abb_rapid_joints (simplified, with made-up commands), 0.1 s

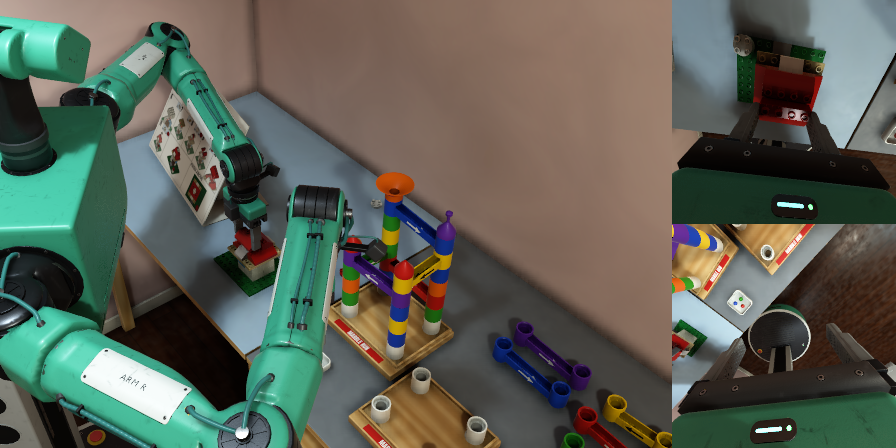R joints 96 39 -82 117 99 -98 79, 484 -130 368, 0 0 -100, 0 -100 0, 110. L joints 69 77 -99 136 65 -73 96, 351 333 123, 0 0 -100, 55 -83 0, 62. Torso joints 669. Base. Camera 436 -921 1234, 7 75 -65, 100 -8 2
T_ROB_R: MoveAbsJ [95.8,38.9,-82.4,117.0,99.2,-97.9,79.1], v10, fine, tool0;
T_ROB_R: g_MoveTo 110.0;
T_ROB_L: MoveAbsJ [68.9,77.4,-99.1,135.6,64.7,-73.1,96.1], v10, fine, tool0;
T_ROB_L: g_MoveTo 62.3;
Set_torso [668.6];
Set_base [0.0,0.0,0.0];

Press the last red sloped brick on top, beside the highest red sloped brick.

T_ROB_L: MoveAbsJ [68.1,76.6,-99.4,134.5,63.8,-72.2,96.1], v80, fine, tool0;
T_ROB_L: g_MoveTo 51.5;
